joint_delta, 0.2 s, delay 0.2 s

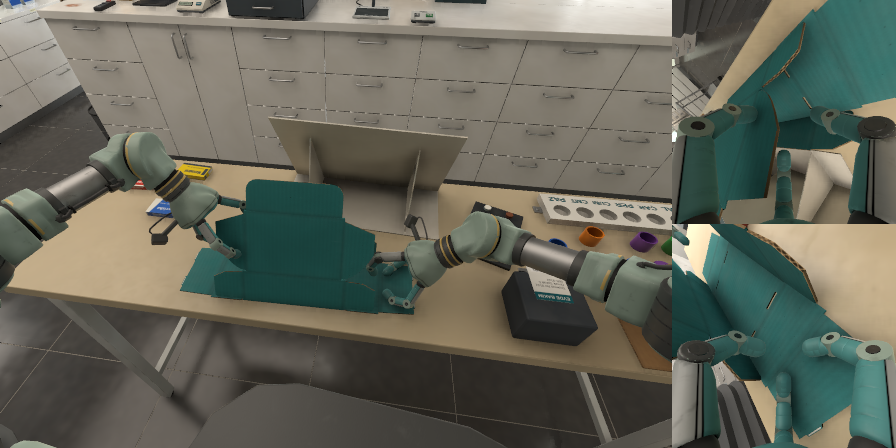R joints 70 24 -96 74 -70 52 -86, 523 23 18, -10 73 -68, 10 -67 -73, 45, tips 0 -30 132, 26 15 133, -26 15 133. L joints 55 60 -56 83 -101 95 75, 496 328 95, 1 -59 -81, 2 81 -59, 67, tips 0 41 143, 36 -21 143, -36 -21 143. Torso joints 424. Base. Camera 102 21 611, 68 16 -71, 23 -97 0

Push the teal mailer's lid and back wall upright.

R482501507492504495475509i500502501m496516503 L518487480496432508690499t500499500i499503500m500500500 B500500500
